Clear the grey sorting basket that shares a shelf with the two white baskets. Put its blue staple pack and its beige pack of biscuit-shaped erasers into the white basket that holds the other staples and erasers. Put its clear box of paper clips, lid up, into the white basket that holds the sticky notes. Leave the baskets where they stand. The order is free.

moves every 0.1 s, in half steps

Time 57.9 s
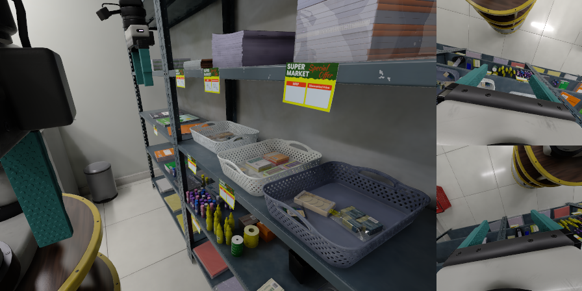C520 R471533274500600500451500587110e386441284 L443510420500600500451500587110e361442388

R497498499 L497498499
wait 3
Le500502509
hold
R498500501 L496500502
Le499502512
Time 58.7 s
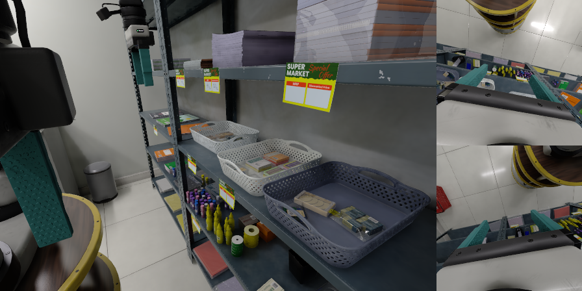C520 R471533274500600500451500587110e386441284 L443510420500600500451500587110e361442389

hold
hold
Le497502512
hold
Le497504517
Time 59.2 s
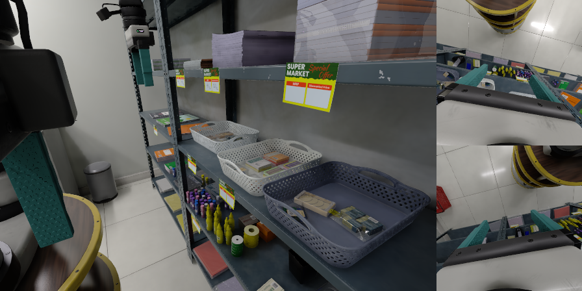C520 R471534274500600500451500587110e387441284 L443510420500600500451500587110e360442391

hold
Le496504520
Le494506525
Le493508527
Le493510532
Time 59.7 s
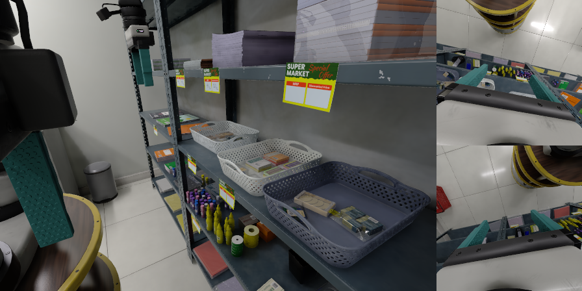C520 R471534274500600500451500587110e387441284 L443510420500600500451500587110e359443396

Le492512541
Le490518551
Le491522561
Le492528570
Le496534572
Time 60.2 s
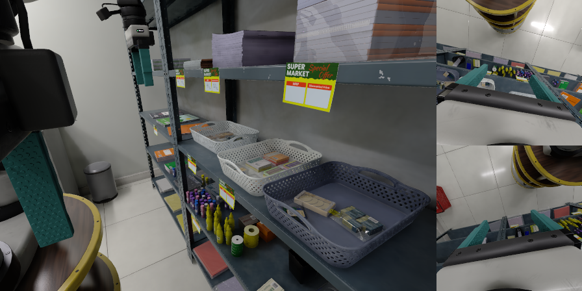C520 R471534274500600500451500587110e387441284 L443510420500600500451500587110e356449409

Le501538574
Le505544574
Le512548574
Le517552571
Le522554567
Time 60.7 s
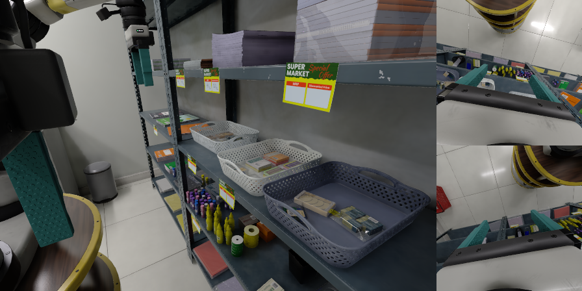C520 R471534274500600500451500587110e387441284 L443510420500600500451500587110e358461429

Le526556563
Le523542545
hold
hold
L513508490503506497500e505492491
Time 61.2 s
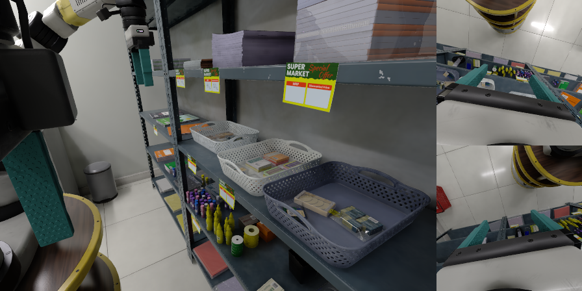C520 R471533274500600500451500587110e386441284 L443510420500600500451500587110e362469438

L533520481503514492500e509486485
L550532471503522488500
L562542463506528484500
L571546459507530481500
L576548454506530480500e547526516
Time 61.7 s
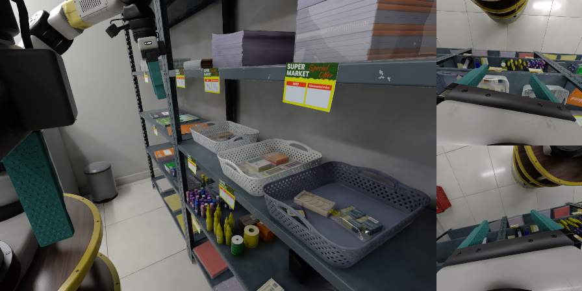C520 R471534274500600500451500587110e386441284 L458519412512599504471500596110e368469438

L578548454503532479500e551532521
L580550453503532479500e552534518
L582550454503530477500e554538517
L584550453500530476500e554542517
L584552453500530476500e554546517
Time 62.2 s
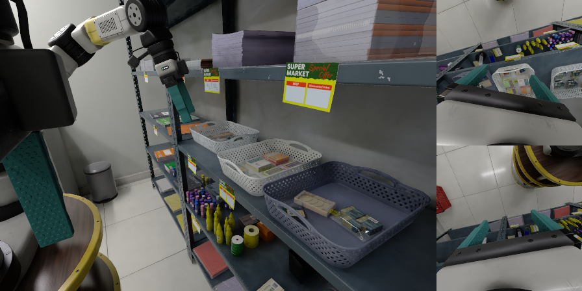C520 R471534274500600500451500587110e386441284 L481534399532595500500500600110e383478442

L586552452500528476500e557550514
L586552452497528475500e557554514
L587552454497526475500e556558512
L586550457497524475500e557560509
L588550458496522476494e555564506
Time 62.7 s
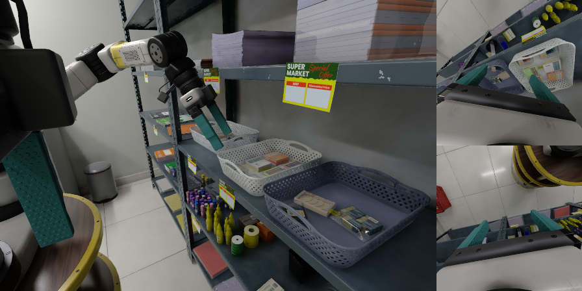C520 R471534274500600500451500587110e386441284 L505548386550586488525498597110e399493445

L587552460494520476500e556568503
L588552462494518476482e555572499
L589550464494516476500e555574495
L590550466494516476472e555578490
L589550468495514478500e554580484
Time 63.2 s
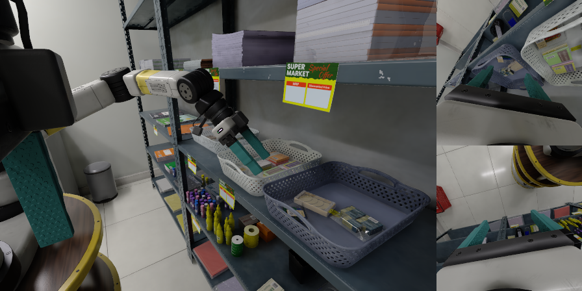C520 R471534274500600500451500587110e386441284 L530563376563573474542497591078e414512443

L589550473494514481485e555582477
L589550477495516485500e555582471
L585548483497516488500e555580462
L571542492498516495500
L556534499498516501500
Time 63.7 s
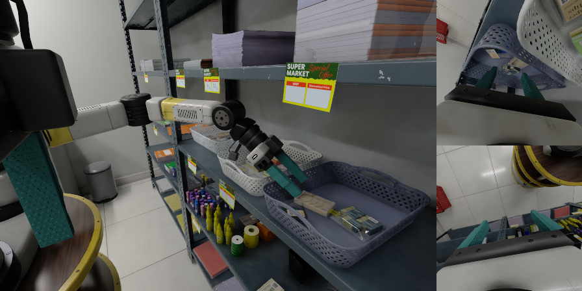C520 R471534274500600500451500587110e386441284 L553576369565565461555495583063e429532434

L543526502502516504500
L532522503502514505500
L521516503502512505500
L512510503502510504500
L503504503
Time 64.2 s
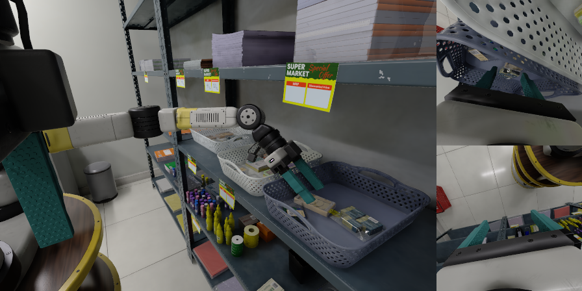C520 R471534274500600500451500587110e386441284 L562582370556569454566497575063e438539423

hold
hold
hold
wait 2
L496496500
hold
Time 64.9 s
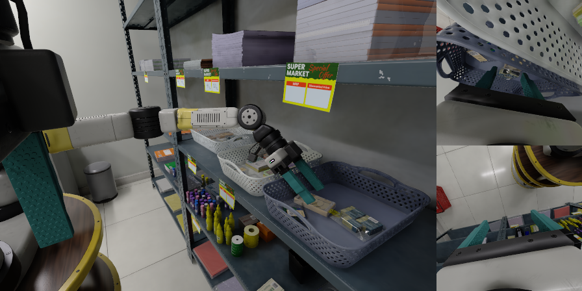C520 R471534274500600500451500587110e386441284 L562582370556569454566497575063e438539423

hold
hold
L508492499500502500500
L519488498503504501500
L518496501504508505500
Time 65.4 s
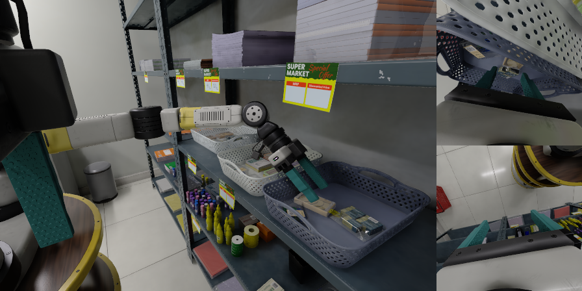C520 R471534274500600500451500587110e386441284 L565581370554570453568497574063e440539419

L511508506503510507500
L503518507503510507500
L496522506503510507500
L494522505502508505500
L495522504502506504500
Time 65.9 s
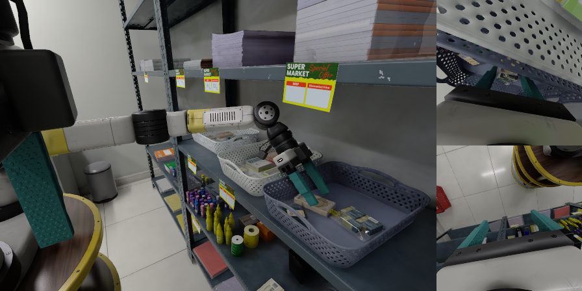C520 R471534274500600500451500587110e386441284 L566587371545574450574500567063e446539408

L495520502
L495516502
hold
L496500500
L497498499501500502496
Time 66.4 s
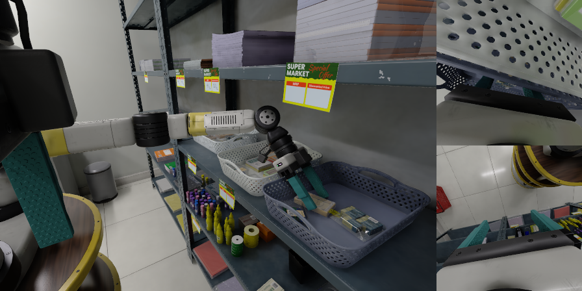C520 R471534274500600500451500587110e386441284 L565590372544575450575500566063e447541406

hold
hold
hold
L494498501499500498496
hold
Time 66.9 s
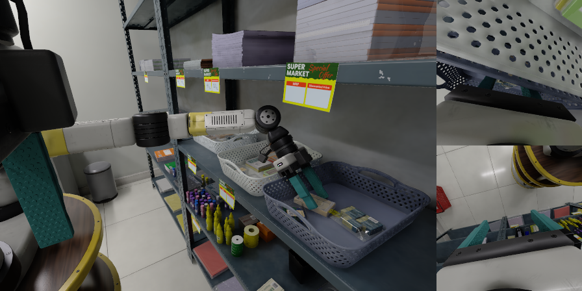C520 R471534274500600500451500587110e386441284 L565590372544575450575500566055e447541406

L496498502500500500496
hold
L497496499500500500496
L495486498499500498500
L494474496498498496496
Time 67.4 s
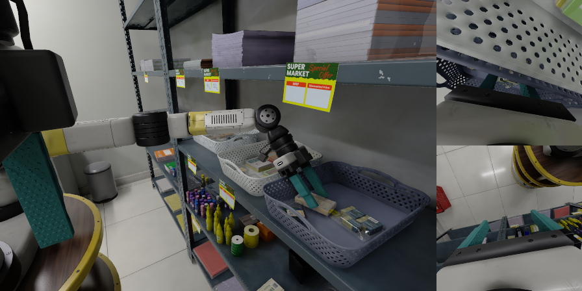C520 R471534274500600500451500587110e386441284 L565588371544574450575500566052e447540406

L494468496495496494506
L493464494490496493506e483506536
L492468493490496493500e484510532
L492474493492496493506
L494484496
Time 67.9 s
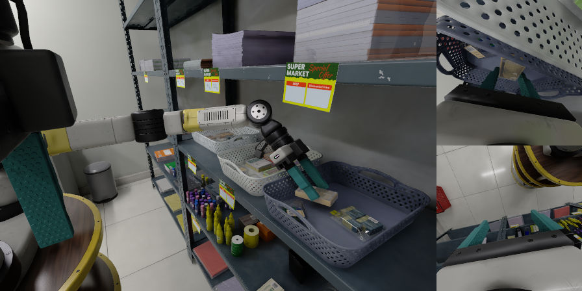C520 R471534274500600500451500587110e386441284 L564581370551568447572500569051e442541416

hold
hold
hold
L495484498496498495500
L489468496489494490500
L483454497484490483500
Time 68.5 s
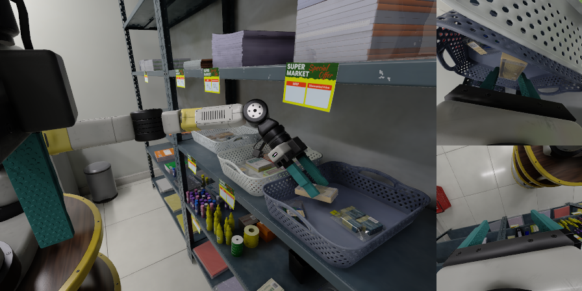C520 R471534274500600500451500587110e386441284 L563577369554564446570500571051e439541420

L478446501482486480500
L471440513479484479500e443518572
L461440526478482477500e435518574
L453448552482482480500e425508576
L447458572488482483500e419498572
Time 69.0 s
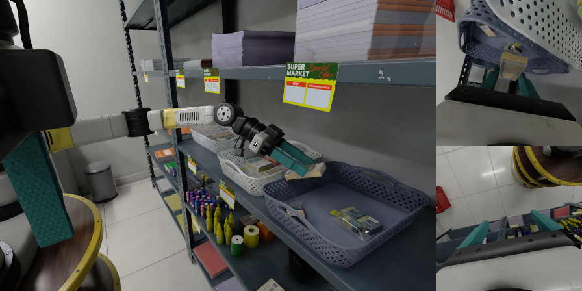C520 R471534274500600500451500587110e386441284 L555563375574542447558501582051e422543441

L447468586492482488500e421494562
L447480592495484494500e426492554
L451486595497484499500e429488546
L451490595500484500500e431486538
L452494597501482502500e432484535
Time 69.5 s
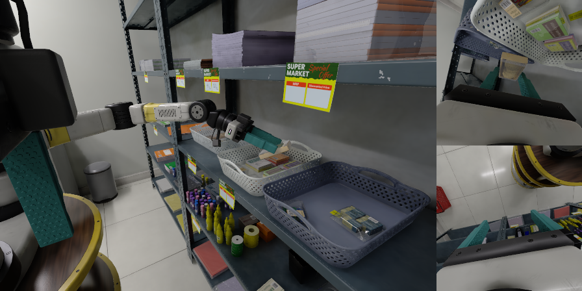C520 R471534274500600500451500587110e386441284 L541557401584536459544501590051e401539456

L453496598502480504500e434482530
L454496598502480504500
L454496598502478504500
L455496599502476504500e440476518
L454494598502476504500e443484515
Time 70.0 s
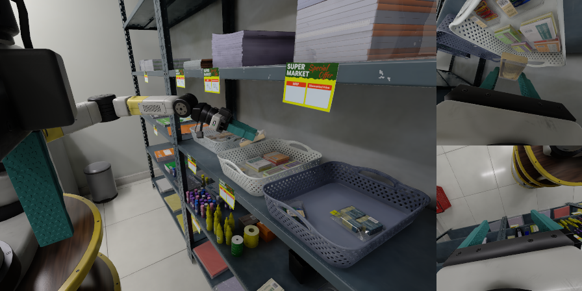C520 R471533274500600500451500587110e386441284 L529557429589539477524501597051e382532463

L453496600502474505500e446486511
L453498600502470505500e451488509
L456502601503468507500e457492506
L456504601504468509500e465494505
L456508597502466510500
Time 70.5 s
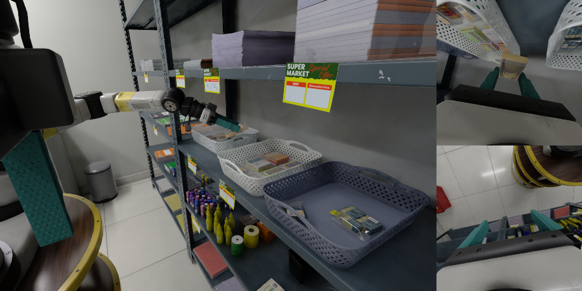C520 R471533274500600500451500587110e386441284 L517557457589545503496499600051e368529466

L459514593500466511500
L464520585500466513500
L467526577497466517500
L473532565496468520500e521490497
L477540556494470520500
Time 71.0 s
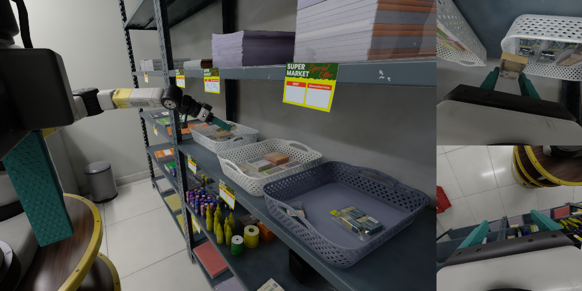C520 R471533274500600500451500587110e386441284 L508564480577557529466499594051e367526466

L483548545491472519500
L487550534489474520500
L491550524490478518500
L496546515491484513500
L498540510492488510500e529520496
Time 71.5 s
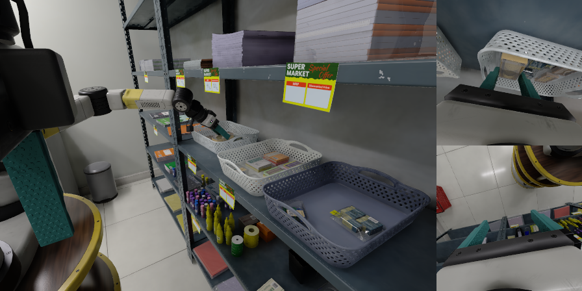C520 R471533274500600500451500587110e386441284 L505578490559572538446499584051e377525464

L498534505494492507500
L498526501497494503500
L497518499498498501512
L497510499
L498502501500500500500
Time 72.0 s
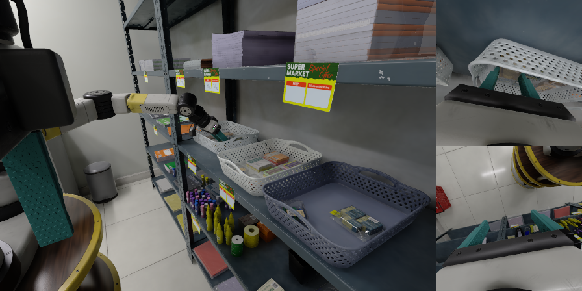C520 R471533274500600500451500587110e386441284 L505585491554575538442500582051e379529464

L499498498
hold
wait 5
L499498498
L501498497
hold
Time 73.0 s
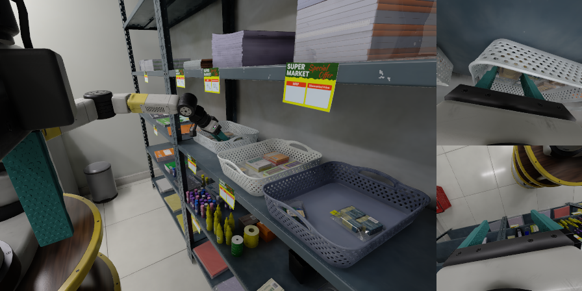C520 R471533274500600500451500587110e386441284 L505585491554575538442500582063e380529464

hold
hold
L496484495
L492466493502502499500
L487448482505504496500
L483436468507506492500e469474503
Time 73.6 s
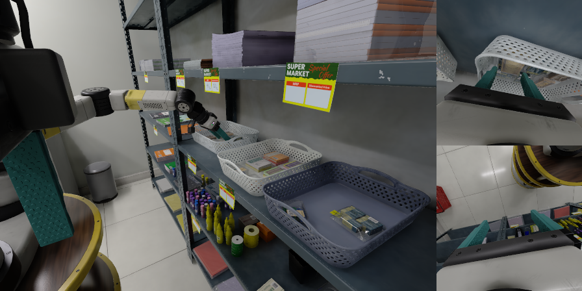C520 R471533274500600500451500587110e386441284 L504578489556573539443500582063e377525464

L481426449510510489500e462474504
L486422430512514488500e463468501
L495432412510516489500e479472498
L508446402507516490504e498480496
L522460398505516491500e519486494
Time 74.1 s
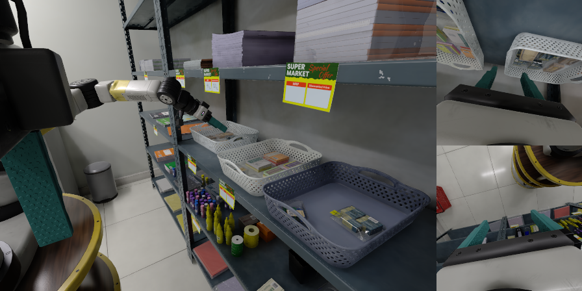C520 R471533274500600500451500587110e386441284 L502560469568563537454497589063e370517464

L531470394504514494508e533490491
L537480393502514495500e548494489
L540486394501514497512e555496486
L542492395501514497500e564498482
L544496394501512497504e570500479
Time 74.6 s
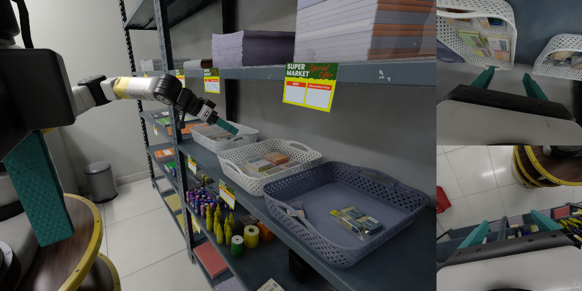C520 R471533274500600500451500587110e386441284 L512555440575560529466497594075e383515460

L548498397500512500500e574500475
L548498399499512503504e576500470
L548500399499512503500e576502465
L548502399499512503504e577502461
L552506402499512503500e577504456
